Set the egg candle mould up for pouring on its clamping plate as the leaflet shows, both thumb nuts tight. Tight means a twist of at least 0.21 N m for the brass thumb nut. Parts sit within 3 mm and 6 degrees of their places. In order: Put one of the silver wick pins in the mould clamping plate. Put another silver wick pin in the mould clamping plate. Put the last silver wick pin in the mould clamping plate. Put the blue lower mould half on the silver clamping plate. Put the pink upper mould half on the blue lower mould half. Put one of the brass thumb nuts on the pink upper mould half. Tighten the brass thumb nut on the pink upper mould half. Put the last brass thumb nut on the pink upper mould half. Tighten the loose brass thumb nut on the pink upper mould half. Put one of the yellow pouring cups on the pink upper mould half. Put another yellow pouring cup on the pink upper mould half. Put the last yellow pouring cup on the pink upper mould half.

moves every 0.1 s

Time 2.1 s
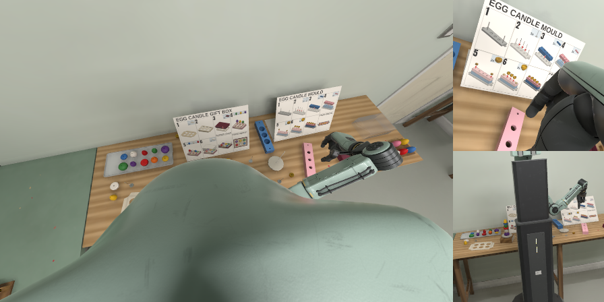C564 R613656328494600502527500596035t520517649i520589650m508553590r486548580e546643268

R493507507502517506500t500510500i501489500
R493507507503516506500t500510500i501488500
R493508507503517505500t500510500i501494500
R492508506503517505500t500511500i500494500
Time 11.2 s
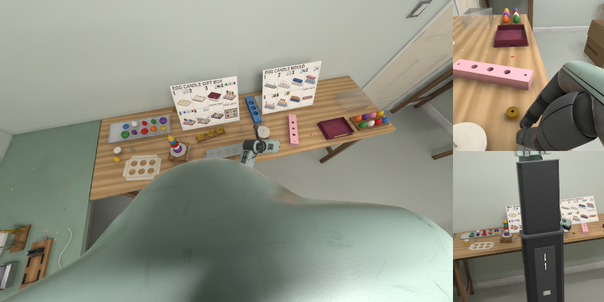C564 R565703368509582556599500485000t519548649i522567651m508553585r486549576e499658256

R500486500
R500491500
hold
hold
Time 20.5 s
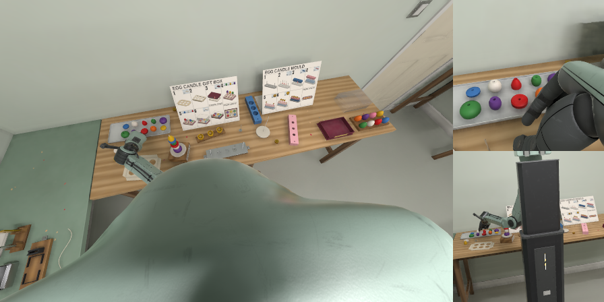C564 R358693359444581517529500596007t519538649i521575650m508553590r486548579e457647272

R484519498
R490513500
R495506501
hold
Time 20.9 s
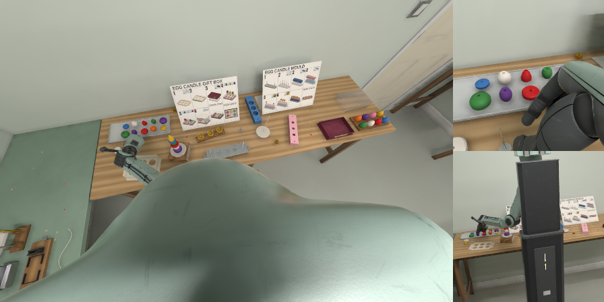C564 R353699359443580516527500596007t519538649i521575650m508553590r486548579e453645274

hold
hold
R495504503
R488509507
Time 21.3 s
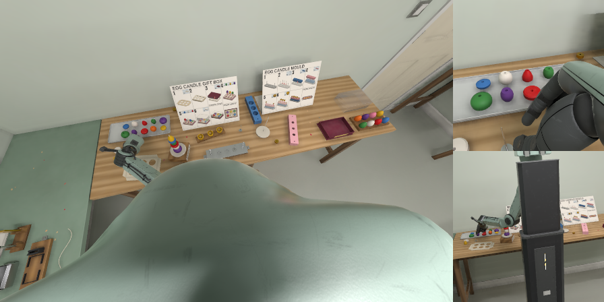C564 R351700360443580516527500596007t519538649i521575650m508553590r486548579e451644275

R483512508
R481514508500500501500
R484512506
R490508504
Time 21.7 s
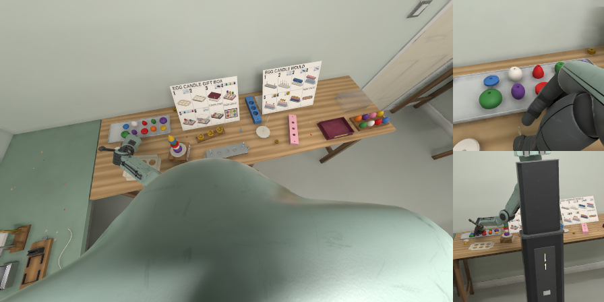C564 R344706363442580516527500596007t519538649i521575650m508553590r486548579e442637280

R496503501
R499500500
hold
Rt500502500i500497500
Rt500506500i500494500
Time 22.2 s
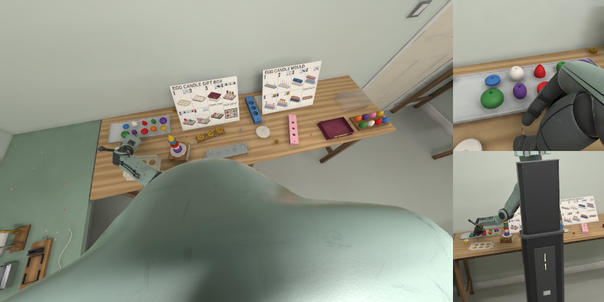C564 R343706363442580516527500596006t519538649i521574650m508553590r486548579e440635281

hold
Rt500505500i501494500
Rt500505500i501494500
Rt500505500i501494500
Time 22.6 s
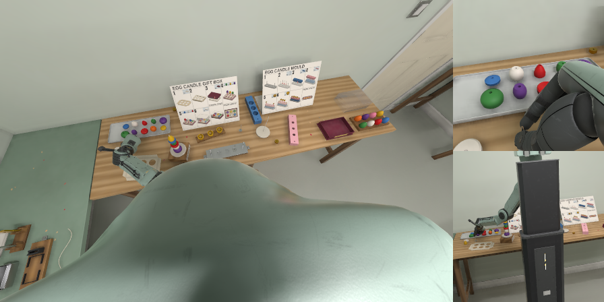C564 R343706363442580516527500596000t520544649i522567651m508553590r486548579e440635281

Rt500505500i501495500
Rt500502499
Rt500502498i500496498m500500498r500501498
R500498500m500500497r500501497
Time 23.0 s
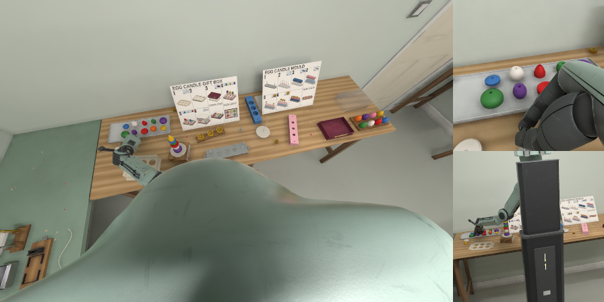C564 R343706363442580516527500596000t519545649i523563651m508553589r486548579e440635281

R500495500i500499499m500500496
R500491500t501505499r500500498
R500488500
R500485500
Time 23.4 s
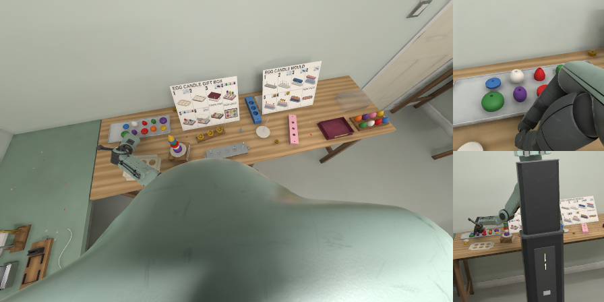C564 R343703363442580516527500596000t519544649i523561650m508553586r486549576e442636280

R500485500
R500492500
R500498500
R500500500
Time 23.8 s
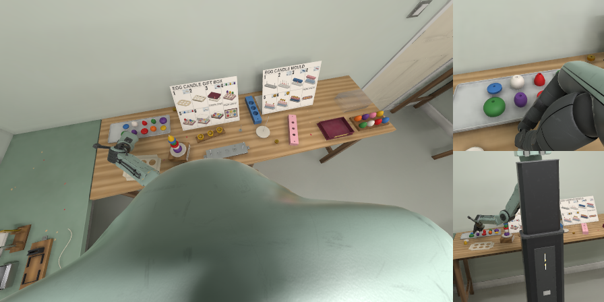C564 R343699363442580516527500596000t519544649i523561650m508553585r486549576e443637280

hold
R501499500
R503493501
R507486502500502500500
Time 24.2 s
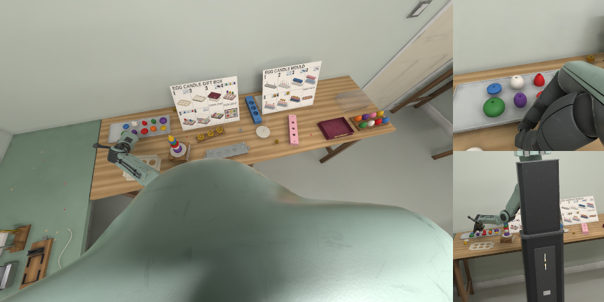C564 R344698363442580516527500596000t519544649i523561650m508553585r486549576e443638279

R515480505500503499500
R522477507500504499500
R530473509500506499500
R536470512500508499500
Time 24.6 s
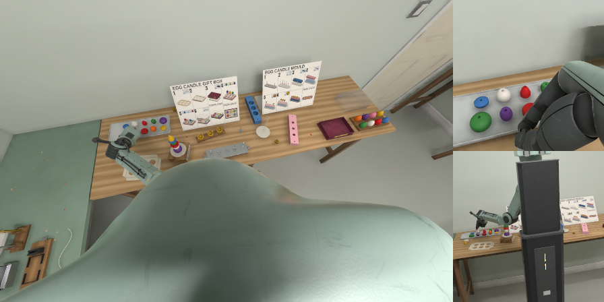C564 R353688366444581520534500594000t519544649i523561650m508553585r486549576e450642277

R539470512500508499500
R541472512500509498500
R542473512499509498500
R544474512499510499500
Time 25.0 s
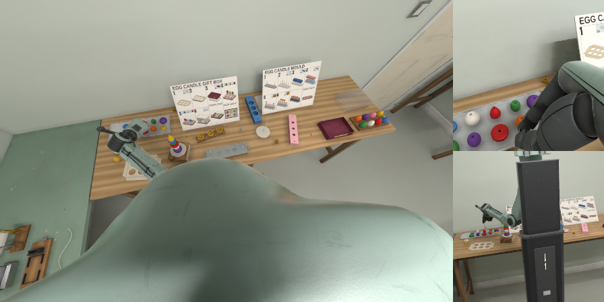C564 R371675372449582526546500589000t519544649i523561650m508553585r486549576e457646276

R546477511500510499500
R547480510500510498500
R548483508499511498500
R549485507500512499500
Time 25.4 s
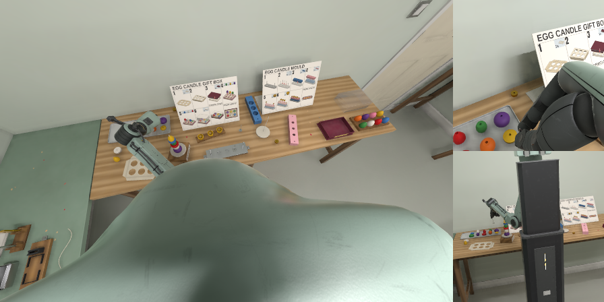C564 R392666376454583533559500581000t519544649i523561650m508553585r486549576e463649276

R550489506500512500500
R551492504500512500500
R552495502500513499500
R552498500500514499500
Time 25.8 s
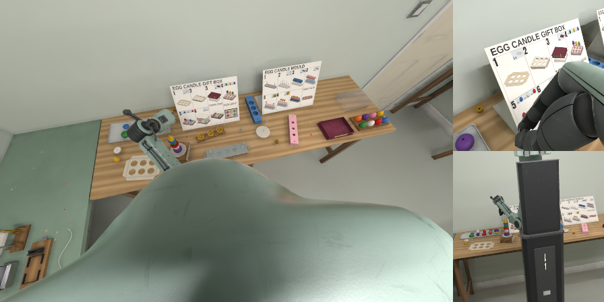C564 R415662378461582541572500569000t519544649i523561650m508553585r486549576e471652273

R552503497501514500500
R552506495501514500500
R551508493501514500500
R550511491501514500500
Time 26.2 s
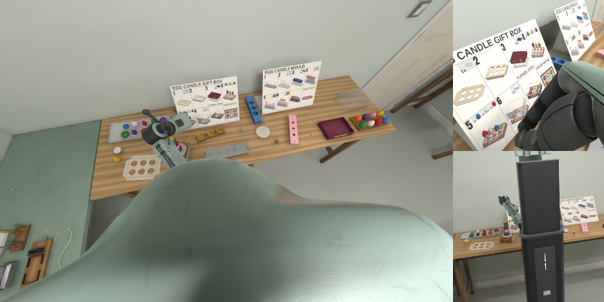C564 R438664376469582549585500553000t519544649i523561650m508553585r486549576e479655267

R549514489501514500500
R548516488501514500500
R547518486501514499500
R546519486501514499500
